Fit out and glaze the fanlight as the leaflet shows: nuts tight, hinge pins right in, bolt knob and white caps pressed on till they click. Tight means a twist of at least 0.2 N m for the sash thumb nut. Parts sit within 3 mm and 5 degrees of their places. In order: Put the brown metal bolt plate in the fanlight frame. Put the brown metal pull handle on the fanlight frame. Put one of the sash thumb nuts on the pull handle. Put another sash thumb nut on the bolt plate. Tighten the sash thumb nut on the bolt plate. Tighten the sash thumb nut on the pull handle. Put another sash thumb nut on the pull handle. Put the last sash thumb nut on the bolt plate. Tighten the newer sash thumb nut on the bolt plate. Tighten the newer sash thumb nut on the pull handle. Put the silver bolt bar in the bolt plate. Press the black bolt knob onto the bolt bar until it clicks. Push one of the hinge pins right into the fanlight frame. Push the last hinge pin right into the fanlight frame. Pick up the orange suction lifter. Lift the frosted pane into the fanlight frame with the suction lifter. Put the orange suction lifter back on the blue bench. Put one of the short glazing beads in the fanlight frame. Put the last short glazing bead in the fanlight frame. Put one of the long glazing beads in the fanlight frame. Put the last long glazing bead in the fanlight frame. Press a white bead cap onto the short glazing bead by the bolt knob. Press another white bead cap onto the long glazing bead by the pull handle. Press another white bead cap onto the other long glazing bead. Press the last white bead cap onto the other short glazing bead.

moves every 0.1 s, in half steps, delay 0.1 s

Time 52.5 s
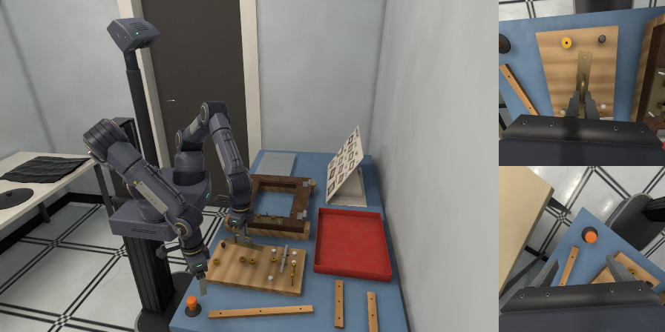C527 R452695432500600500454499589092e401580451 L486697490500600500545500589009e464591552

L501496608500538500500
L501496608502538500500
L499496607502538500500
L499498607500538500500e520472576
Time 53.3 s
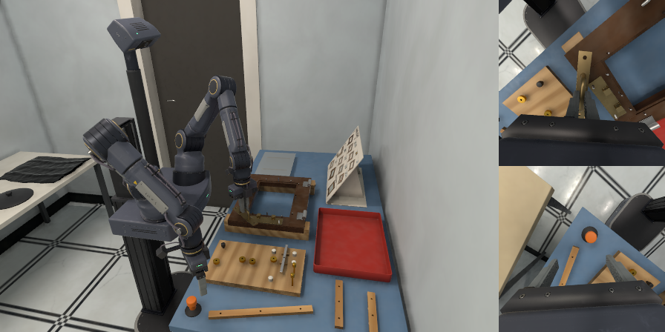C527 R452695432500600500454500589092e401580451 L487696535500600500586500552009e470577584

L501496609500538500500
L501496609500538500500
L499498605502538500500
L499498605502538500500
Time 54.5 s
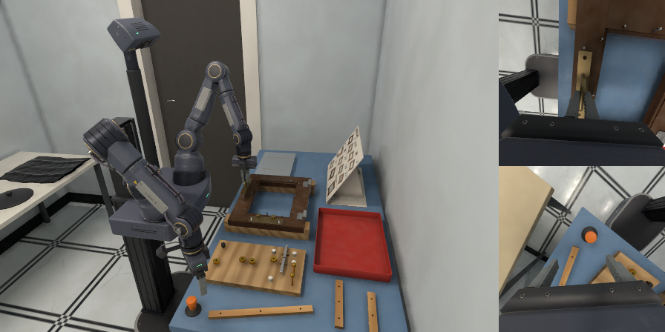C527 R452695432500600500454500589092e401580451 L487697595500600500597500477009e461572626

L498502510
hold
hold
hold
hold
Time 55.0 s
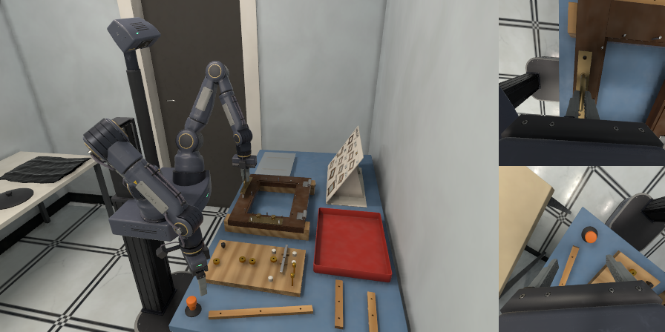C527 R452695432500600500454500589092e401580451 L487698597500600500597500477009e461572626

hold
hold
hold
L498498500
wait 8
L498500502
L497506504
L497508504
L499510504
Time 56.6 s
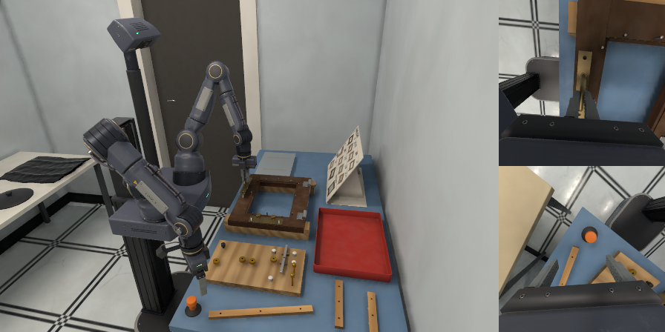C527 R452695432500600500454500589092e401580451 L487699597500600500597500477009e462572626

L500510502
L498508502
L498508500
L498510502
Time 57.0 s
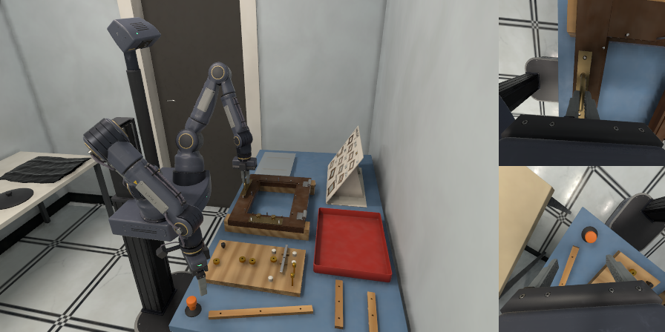C527 R452695432500600500454500589092e401580451 L487702597500600500597500477009e465573625

L500510502
L500508502
L498508500
L498510500
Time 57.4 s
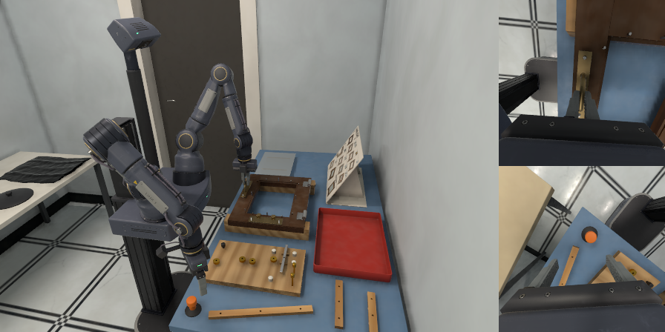C527 R452695432500600500454500589092e401580451 L487704597500600500597500477009e467574624

L498510502
L500508502
L498508502
L498498502
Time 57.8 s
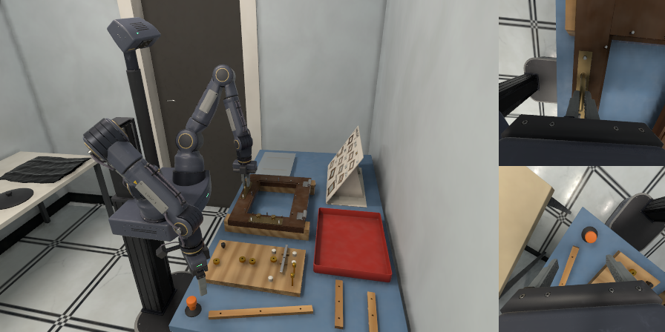C527 R452695432500600500454500589092e401580451 L487705597500600500597500477009e469575623

hold
hold
hold
hold
hold
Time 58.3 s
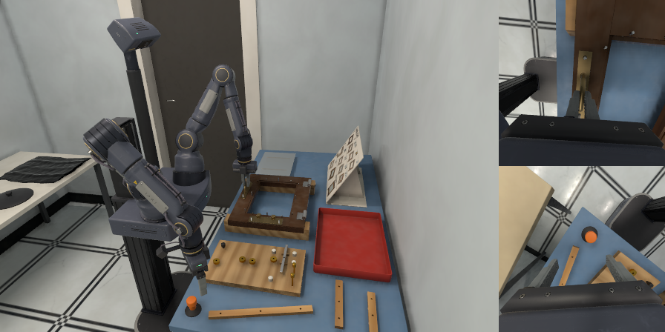C527 R452695432500600500454500589092e401580451 L487705597500600500597500477009e469575623

L500500500500500500515
L500500500500500500513
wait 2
L498498502
hold
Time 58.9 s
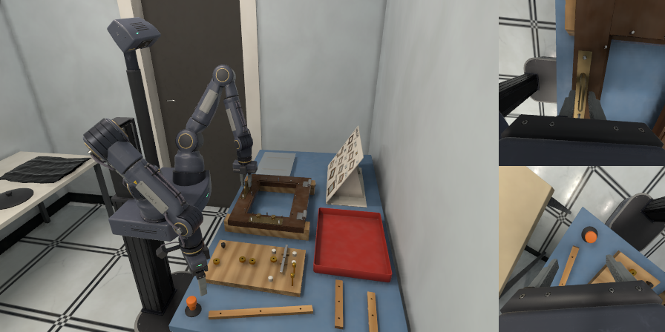C527 R452695432500600500454500589092e401580451 L487706597500600500597500477022e469575623

hold
hold
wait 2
L499476496
L499456484
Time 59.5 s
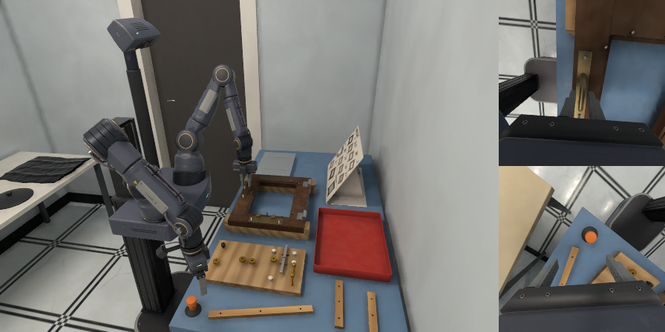C527 R452695432500600500454500589092e401580451 L487704596500600500597500477022e467574623

L496456449500490500500
L494472412498480500517
L493488392500478500500
L494496388500478500500
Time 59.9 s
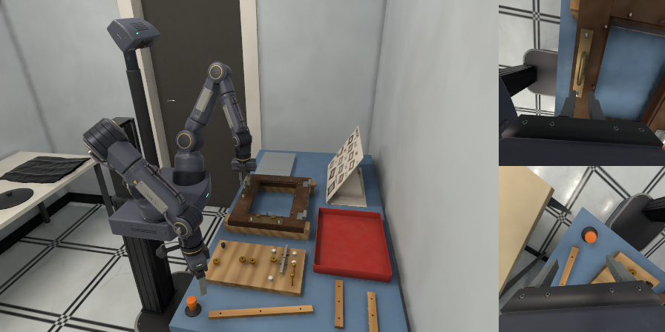C527 R452695432500600500454500589092e401580451 L486697580500600500599500488022e466572616

L494498388500476500500
L494498388498476500500
L494500388498478500500
L494500388500478500500
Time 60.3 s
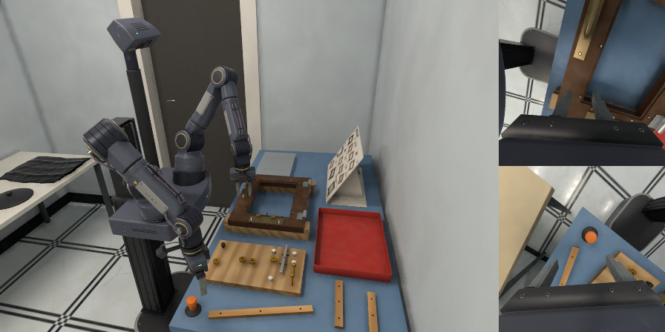C527 R452695432500600500454500589092e401580451 L486697555500600500600500505039e471575599

L494500390500478500500
L494500390498478500500
L494500388498478500500
L495500390498478498500
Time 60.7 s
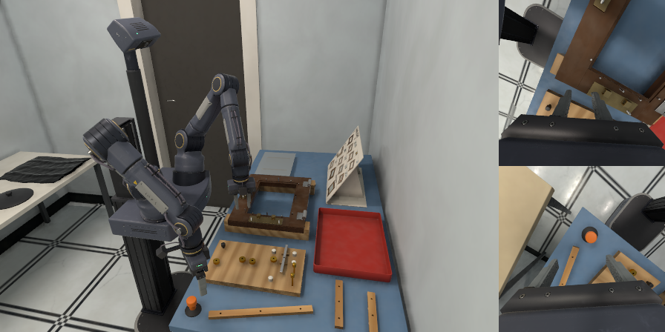C527 R452695432500600500454500589092e401580451 L485697531500600501598500522039e473579581

L495498390498476498500
L494498390498476500500
L494500388500478500500
L495504390500478500500
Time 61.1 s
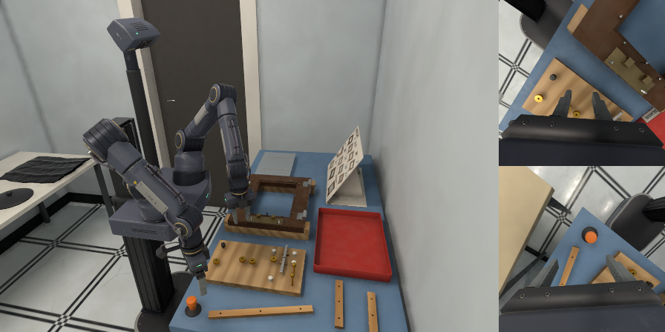C527 R452695432500600500454500589092e401580451 L484697507500600501592499538039e470586564

L495516392498476500500
L495532404498476500500
L497556433498486498500
L498572461
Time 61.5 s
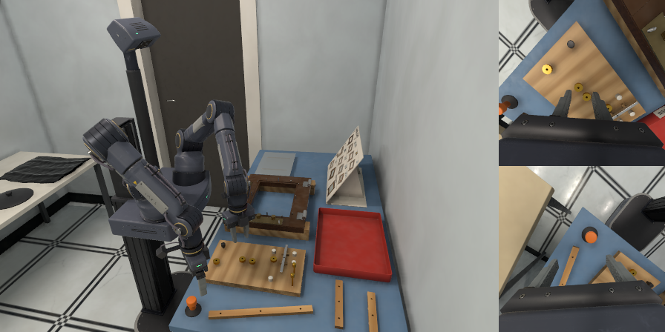C527 R452695432500600500454500589092e401580451 L483705486500600501585499552039e468599548

L500568486498500500500
L500554498
L500532502
hold
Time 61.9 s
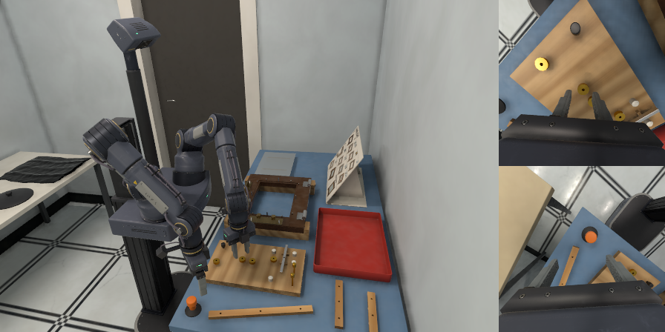C527 R452695432500600500454500589092e401580451 L483716484500600501585499552039e469608543

hold
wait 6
L499498504
hold
hold
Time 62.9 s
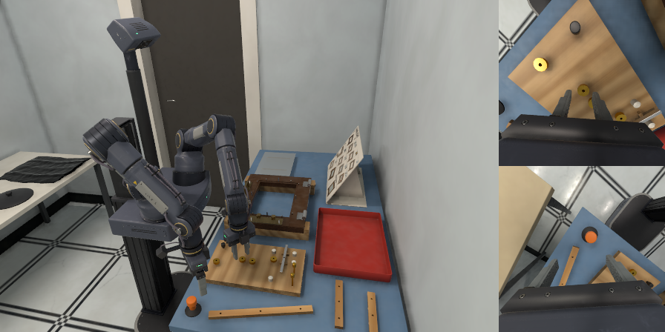C527 R452695432500600500454500589092e401580451 L483716484500600500585499552039e469607543

hold
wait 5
L499514504
L501528504
L503534505
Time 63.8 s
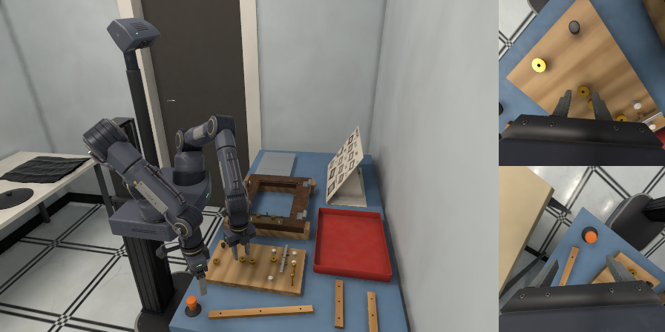C527 R452695432500600500454500589092e401580451 L483719485500600501585499552039e470609542

L502528502
L499516504
hold
L500498502
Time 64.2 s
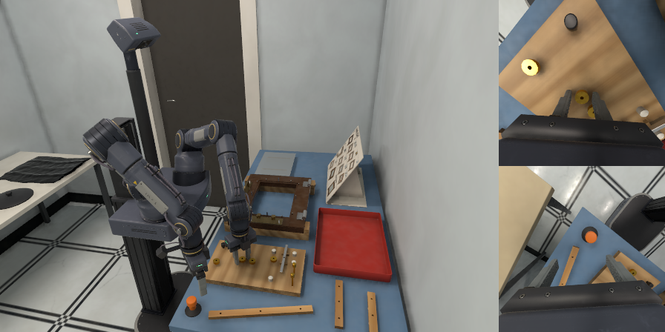C527 R452695432500600500454500589092e401580451 L484724485500600500585499552039e470612541

L498498502500500500473
hold
hold
hold
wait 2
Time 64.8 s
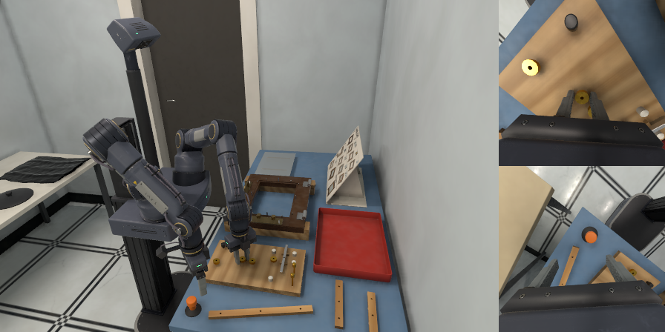C527 R452695432500600500454500589092e401580451 L484724485500600501585499552025e470612541

hold
L500498502
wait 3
L498474502
R501498504500500500460 L498446502
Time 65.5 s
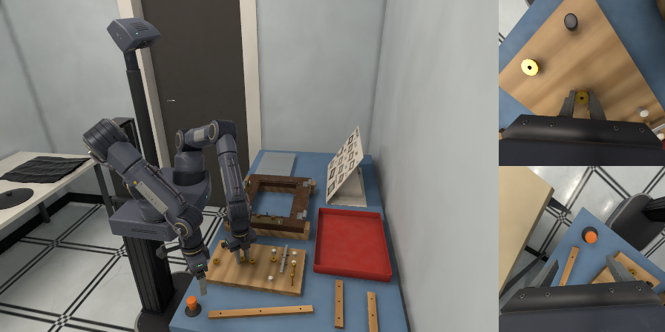C527 R452695432500600500454500589092e401580451 L484722485500600501585499552024e470611542

R511504520500496500460 L499414504
R526514537500492500460 L498400514500498500500
R545522558500490500500 L500400536500496500500
R557528572500486500500 L502418565500494500500
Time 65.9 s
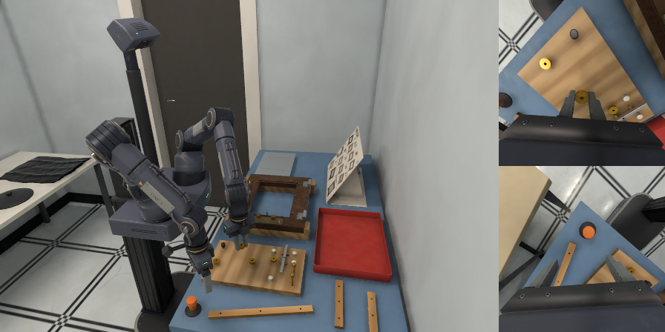C527 R458698439499600501450499587079e406582449 L484703488501600500585499553024e468597549

R562532581500484500460 L505448592500490500500
R564532581500484500500 L505474608500486500500
R564532579500484498500 L506490614502486500500
R566532582498484498500e578538492 L506496616502486500500
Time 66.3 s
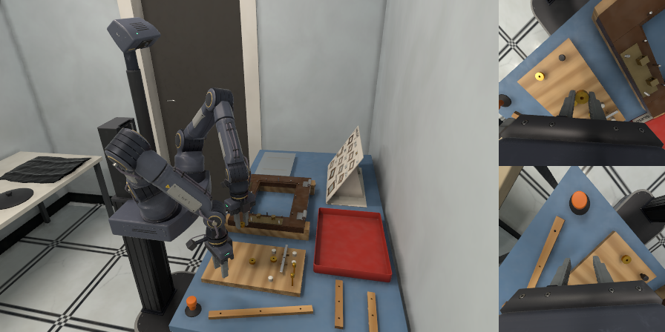C527 R471705455499600501440499580039e420588446 L485695509501600500580499560024e468584564

R564532581498486500500 L506498616500486500500
R564532581500486500500 L506498616500486500500
R563532577500484498500 L506498614502486500500
R559530574500484498500 L506498614502488500500
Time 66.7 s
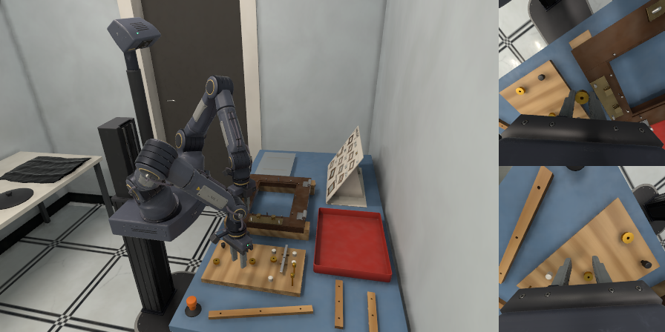C527 R485712472499600500432500573039e438596448 L487695533501600500573499568024e467576579

R547522560500488500500 L506498614500488500500
R533516544500492500500 L505500618500486500500
R515506523 L504500614500486500500
L504498614500488500500
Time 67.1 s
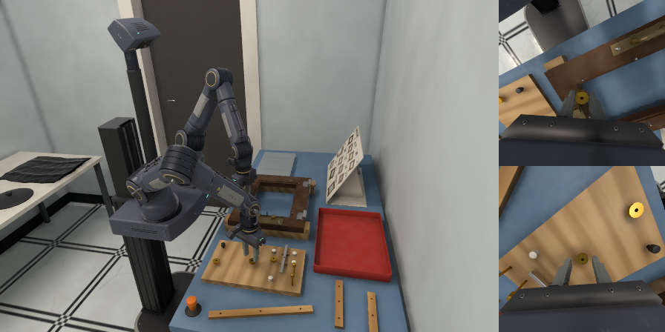C527 R493716482499600500427499569039e448601451 L488695558501600500566500575024e465571595

R500498502 L504498614502488500500
L506498616502486500500
L506498612500486500500
L506498612500488500500
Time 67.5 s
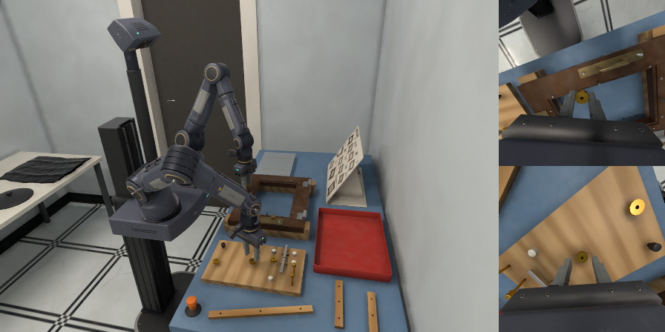C527 R493716482499600500427499569039e448601451 L489695582500600500558500581024e461569610

L506500612502488500500
L506502614502486500500
L505512608500486500500
L503524594500488500500
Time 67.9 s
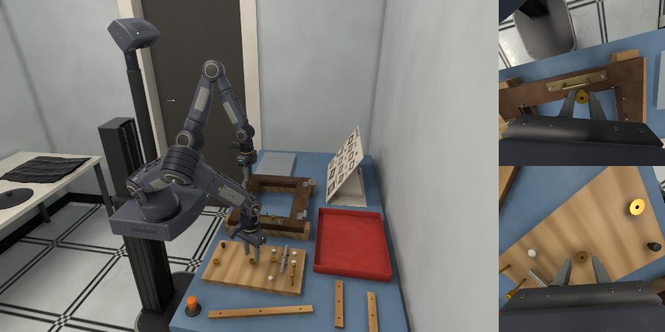C527 R493716482499600500427499569039e448601451 L490696605500600499550501586024e457569622

L502536561
R498500500 L501540529
L501526508
L500508502
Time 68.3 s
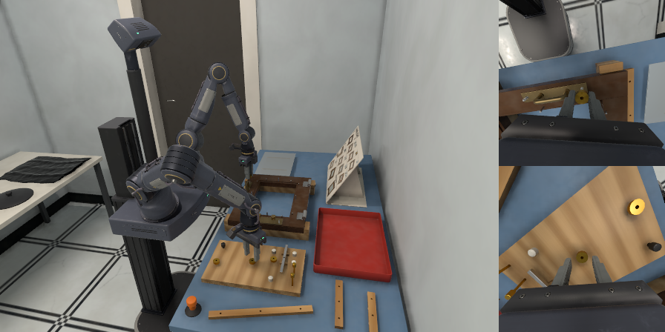C527 R493716482499600500427499569039e448601451 L491704614500600500548500588024e463572624

hold
L496498499
hold
hold
hold
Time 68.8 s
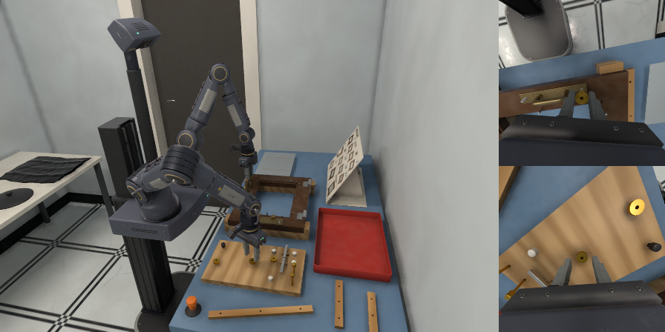C527 R493716482499600500427499569039e448601451 L491704614500600500548500588024e463572624

hold
hold
R498498498 L498500498
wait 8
R499514504
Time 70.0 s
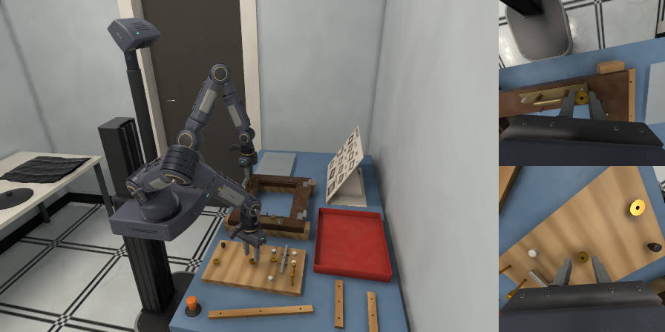C527 R493716481499600500427499569039e448601451 L491704614500600500548500588024e464572624

R499530508
R499536506
R500530502
R500518500500500498500
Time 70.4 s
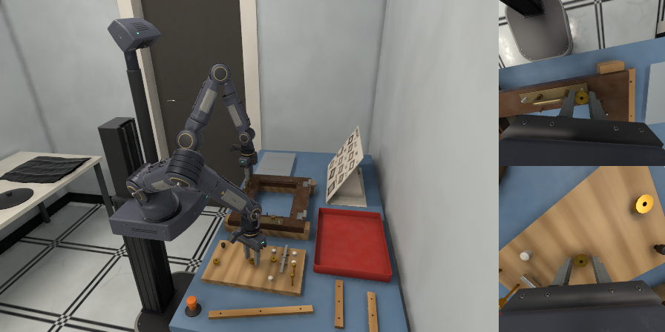C527 R493723482499600500427499569039e452605452 L491704614500600500548500588024e464572624

hold
hold
R498498500500500500473
hold
hold
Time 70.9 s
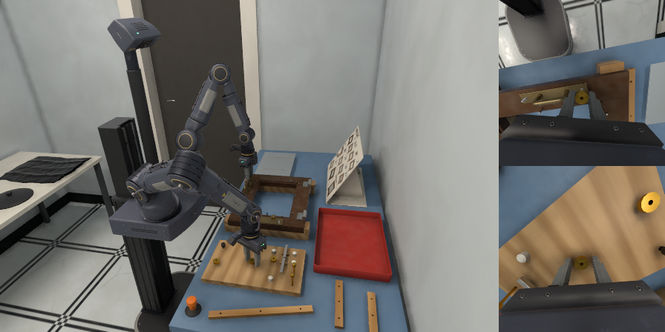C527 R493724482500600500427500568039e452606452 L491704614500600500548500588024e464572624

hold
hold
hold
hold
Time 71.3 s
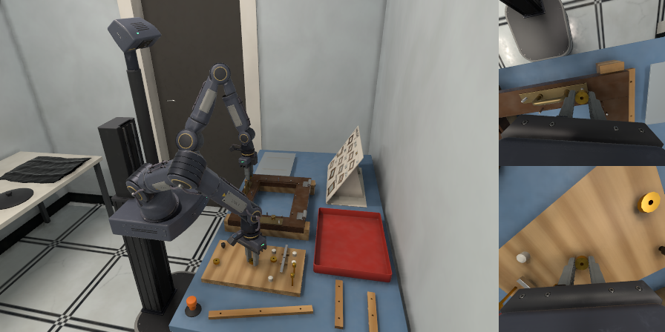C527 R493724482500600500427500568024e452606452 L491704614500600500548500588024e464572624

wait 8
L498500502
L498504502500498500500
L498508502
L498510502
L498510502500500498500
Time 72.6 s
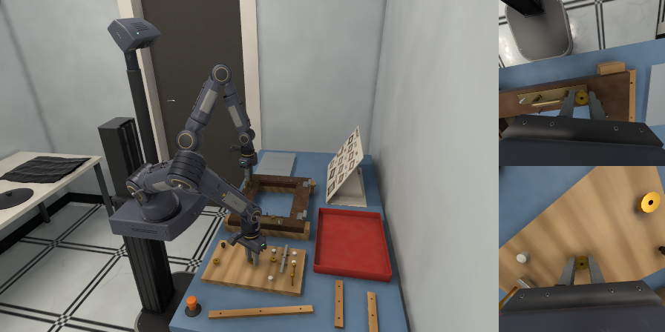C527 R493724482500600500427500568024e452606452 L491706614500600500547500588024e465573623

L498510500
L498510500
L498510500
L498508500
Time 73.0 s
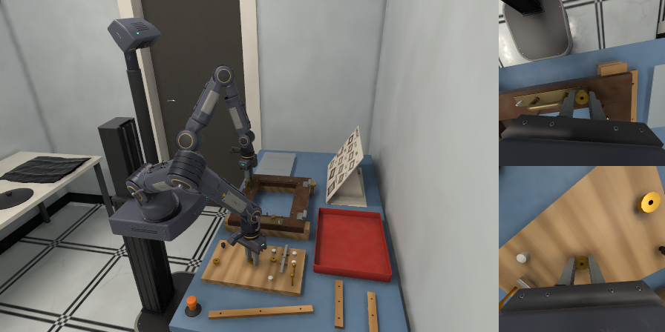C527 R493724482500600500427500568024e452606452 L491708614501600500547500588024e468575622

L498508500
L498510502
L498510502
L498498500
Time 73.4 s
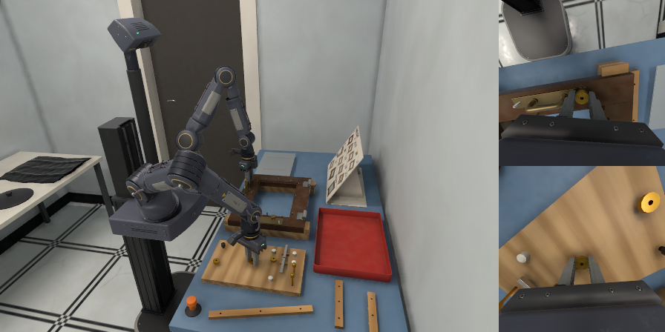C527 R493724482500600500427500568024e452606452 L491709614501600500547500588024e470575622

hold
hold
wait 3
R498478500 L498498502
R497458504
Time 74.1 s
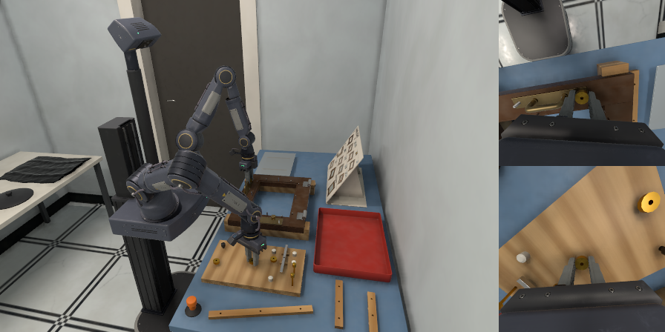C527 R493724482500600500427500568024e451605452 L491709614501600500547500588024e469575622

R498440522500498500500
R499434544500494500500
R497446568500484500500
R498466587500476500500
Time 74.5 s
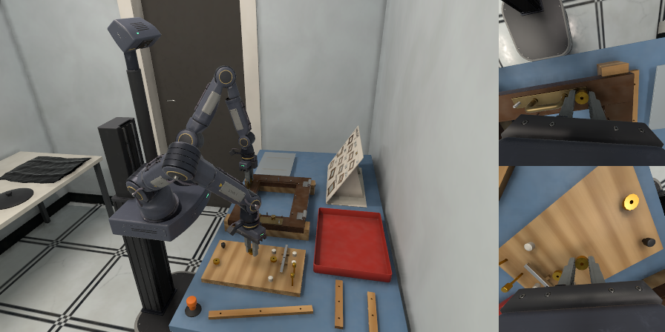C527 R494711488500600500425500566024e449597456 L491709614501600500547500588024e469575622

R498480599500474500500
R498486599500476500500e538506539
R496486599500476500500
R496488601502476500500
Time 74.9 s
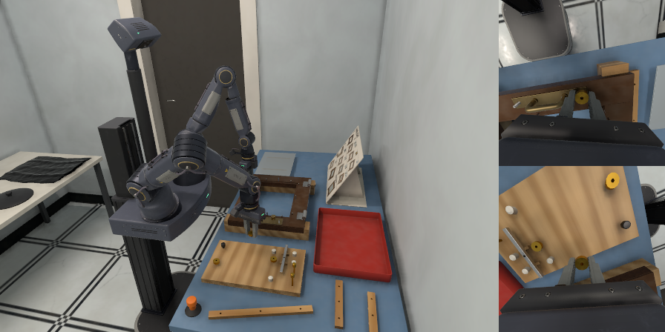C527 R493707509500600500414500551024e456597465 L491709614501600500547500588024e469575622

R498488599502478500500
R498488589500480500500
R498490573500482500500
R498492552500488500500
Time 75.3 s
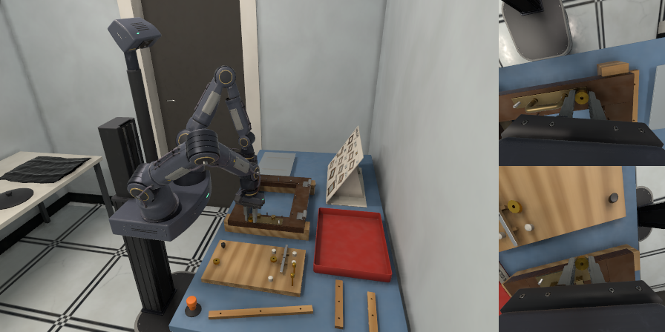C527 R493705529500600500407500537024e464598476 L491709614501600500547500588024e469575622

R498496526500494500500
hold
hold
hold
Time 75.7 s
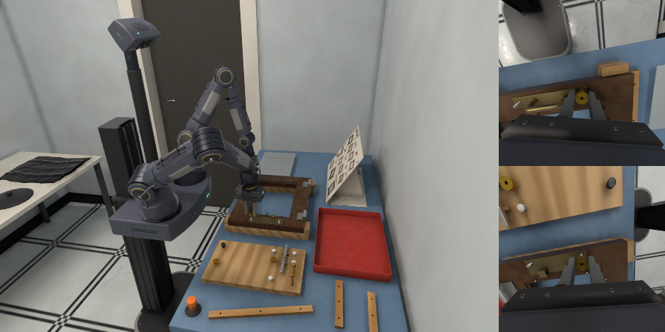C527 R493704533500600500406499533024e465598478 L491709614501600500547500588024e469575622

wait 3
R498500500
R498504500
R498508500500502498500
R498510500
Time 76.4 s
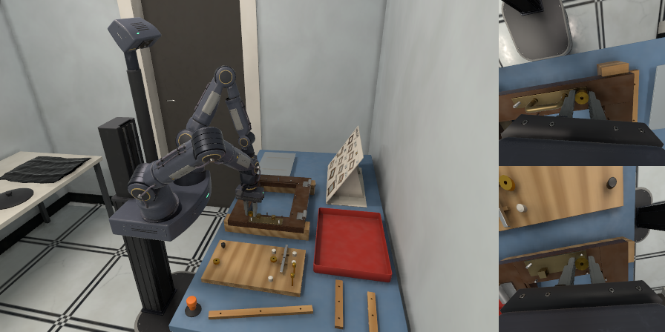C527 R493705533500600500406500533024e465598478 L491709614501600500547500588024e469575622

R498510500
R498510500
R498510500
R498510500
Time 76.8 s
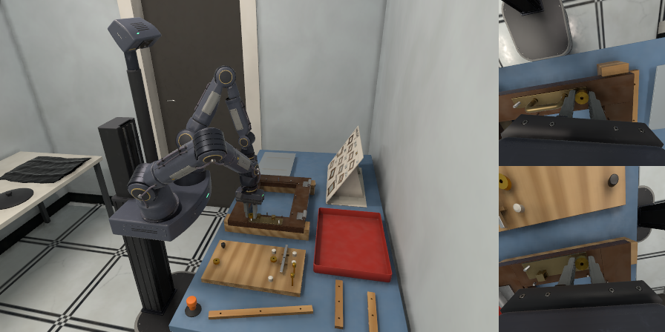C527 R493708533500600500406500534024e466600479 L491709614501600500547500588024e469575622

R498508500e507512495
R498508500
R498510500
R496510499
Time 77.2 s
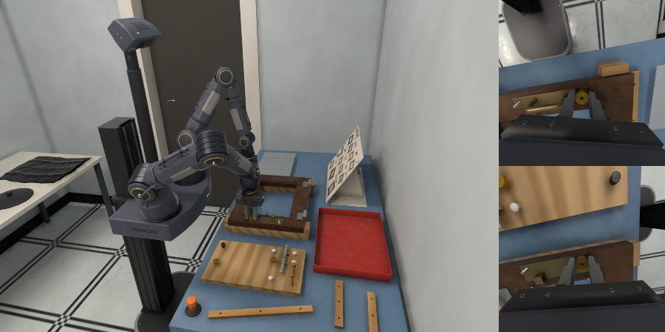C527 R493709533500600500406500534024e467601478 L491709614501600500547500588024e470575621

R498498500 L498498500
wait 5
R496500499 L498500500
hold
hold
R496500499500546502504 L498500500500546500500
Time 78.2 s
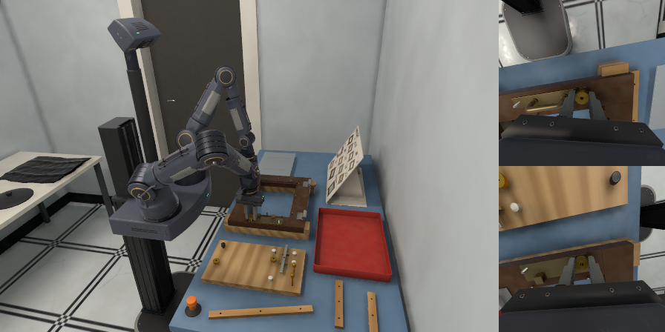C527 R493709533501600500406500534024e467601478 L491709614501600500547500588024e470575621

R496500499502592502500 L498500500500594500500
R496500499500612500500 L498500500500612500500
R496500499500614500500e496480526 L498500500502614500500
R496500499502616502500 L498500500502614500500
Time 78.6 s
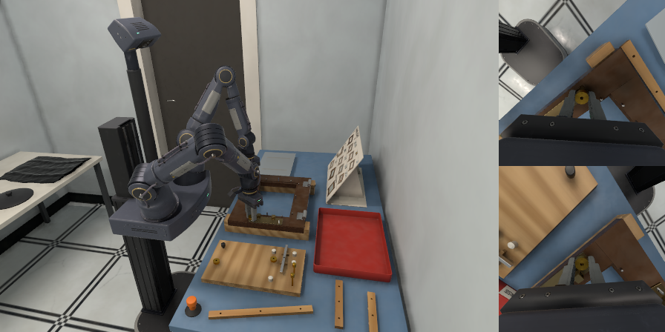C527 R493709533501600500453500588024e466596484 L491709614501600500595500532024e469576628

R496500501502616502514 L498500500500614500500
R496500501500616500507 L498500500500616498500
R500498500500598500500 L498500500500614498500
R498500498500522500500 L498500500500614500500
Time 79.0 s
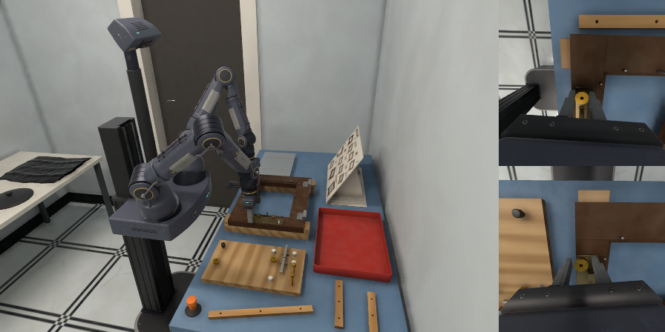C527 R493710533500600500531500595038e464591491 L491709614501600500587499451024e467578634

R498500500500438500500e506518473 L498500500500612498514
R498498500500394500500 L498500500500612498507
R498498498500388498500 L500500500502598500500
R498498500500388498500 L498500500500520500500
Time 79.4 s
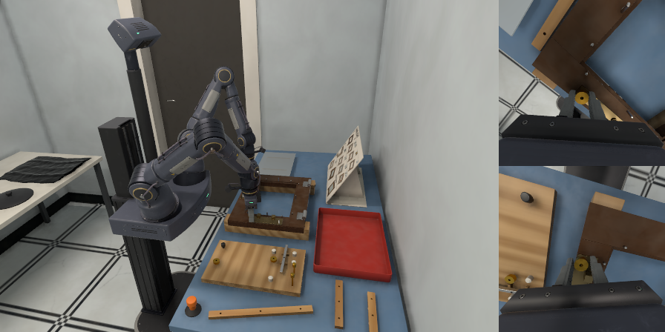C527 R493710533500600500471500596031e466595485 L491709614500600500526500403030e466581640

R498500500500386500500 L498500500500436500500
R498500498500386500500e509530467 L498500498500394500500
R498500498500402500487 L498498498500388498500
R498498500500478500500 L496498499500386500500
